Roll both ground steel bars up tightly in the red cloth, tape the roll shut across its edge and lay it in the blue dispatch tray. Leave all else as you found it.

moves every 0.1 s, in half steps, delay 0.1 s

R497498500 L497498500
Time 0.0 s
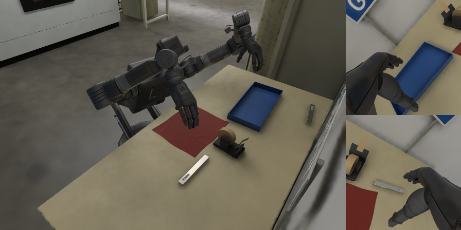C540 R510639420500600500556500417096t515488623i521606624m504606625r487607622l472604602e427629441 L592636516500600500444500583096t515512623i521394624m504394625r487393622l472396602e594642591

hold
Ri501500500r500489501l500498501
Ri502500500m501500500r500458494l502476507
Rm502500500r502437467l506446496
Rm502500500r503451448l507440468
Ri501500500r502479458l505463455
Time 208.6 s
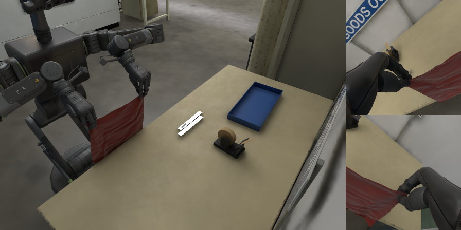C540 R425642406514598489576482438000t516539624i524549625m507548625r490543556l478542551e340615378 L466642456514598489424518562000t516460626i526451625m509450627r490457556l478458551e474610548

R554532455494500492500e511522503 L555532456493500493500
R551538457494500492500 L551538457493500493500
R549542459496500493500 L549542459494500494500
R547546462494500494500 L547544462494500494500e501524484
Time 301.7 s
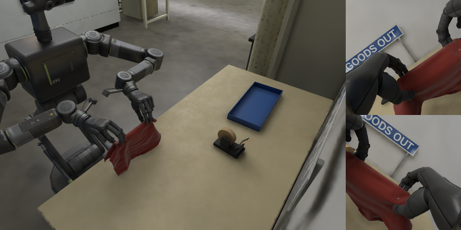C540 R446655402560576474566435463040t516515625i524570625m506569626r490543556l478542551e335640380 L470654431537576447451565558039t517488625i524433626m508435627r490457556l478458551e471642544

Rt503548483
hold
hold
hold
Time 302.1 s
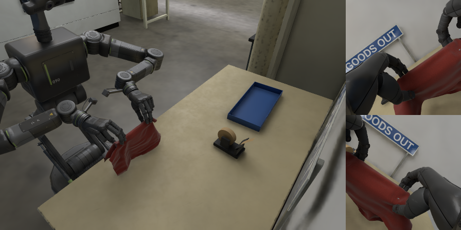C540 R446655402560576474566435463040t516515625i524570625m507569626r490543556l478542551e335640380 L470654431537576447451565558039t517488625i524433626m508435627r490457556l478458551e471642544

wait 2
R497494503504498507500 L496494501506500506500
R497492503510498513500 L496494501511500511500
R497490503514500520500 L497490500516502518500
R497490503518500524500 L497490503518502524500
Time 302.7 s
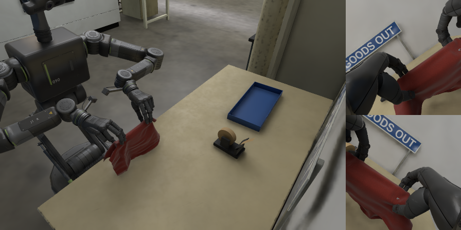C540 R446655402554582478571442459040t516515625i524570625m507569626r490543556l478542551e336637379 L469654431532582452446557562039t517488625i524433626m508435627r490457556l478458551e472639543

R497488503521500527500 L497490503521500527500
R497490503521498527500 L496490504523500525500
R497492503520500525500e517466497 L496490501521502524500e506466483
R497492503521500524500e518466499 L497490503520502525500e504466484
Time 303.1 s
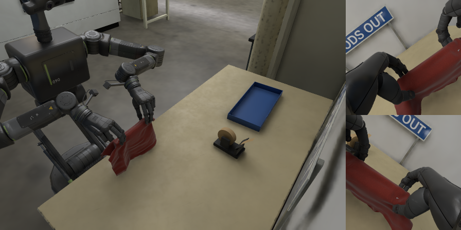C540 R445654403538592491580463452039t516515625i524570625m507569627r490543556l478542551e339631378 L469654432516592465438537569039t517488625i524433626m508435627r490457556l478458551e473633539

R497492503523500525500 L497492503520500525500e504470482
R497490503521498527500 L496492504521500527500e501476479
R497490503520498525500 L496492501521502527500e500478477
R497492503520500525500 L496492501520502525500
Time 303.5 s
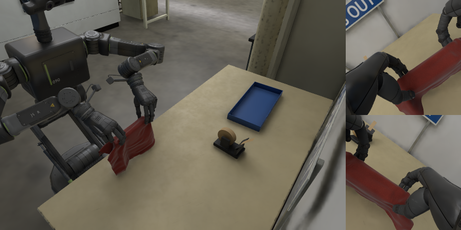C540 R444654404521598505585485449039t516515625i524570625m507569627r490543556l478542551e343625379 L468653433499598479433515573039t517488625i524433626m508435627r490457556l478458551e474628536

R497494503521500524500 L497494503521502524500
R497494503521500524500 L497494503520500525500
R497494503518500521500 L497492503517500523500
R497494503514500517500 L496494501514500517500
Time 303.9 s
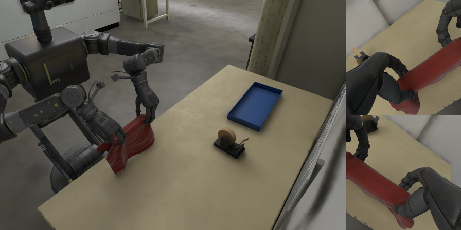C540 R443654405504598519585507448039t516515625i524570625m507569627r490543556l478542551e347623380 L467653433482598492432494573038t517488625i524433626m507435627r490457556l478458551e473625531

R499492501507498510500 L496494501509502508500
R499494501
R497494503500500500500
L497494503499500501500
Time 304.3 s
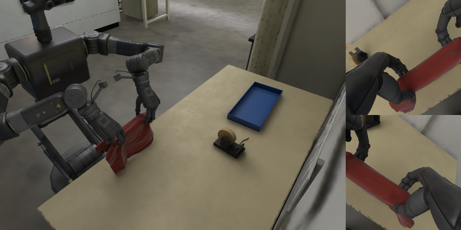C540 R443654405500597523585512449039t516515625i524570625m507569627r490543556l478542551e349622380 L467653433478598496433488573038t517488625i524433626m507435627r490457556l478458551e473624529

hold
L499496501
hold
hold
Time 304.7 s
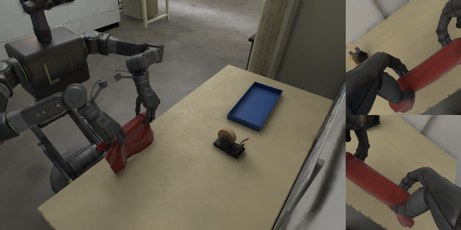C540 R443654405500597523585512448039t516515625i524570625m507569627r490543556l478542551e349622380 L467653434478597495433488573038t517488625i524433626m507435627r490457556l478458551e473625530

R499496501
hold
hold
hold
hold
